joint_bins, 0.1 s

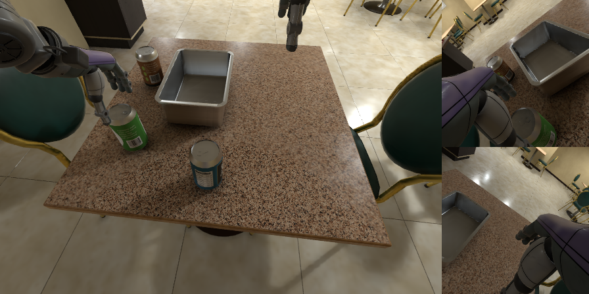R joints 136 32 -73 105 68 -98 69, 558 -60 285, 0 0 -100, 100 0 0, 96, tips 15 -12 123, 21 106 124, 4 106 125, -13 107 122. L joints 86 70 -41 128 58 -83 50, 499 264 144, 0 0 -100, -100 0 0, 85, tips 15 3 124, 21 -96 125, 4 -98 125, -12 -98 122. Torso joints 275. Camera 198 8 428, 59 7 -80, 11 -99 0

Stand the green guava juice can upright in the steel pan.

128 128 128 128 128 128 128 255 128 128 128 128 128 128 128 128 128 128 128 128 122 129 126 128 122 134 130 210 128 126 128 128 129 128 128 128 128 128 129 128 128
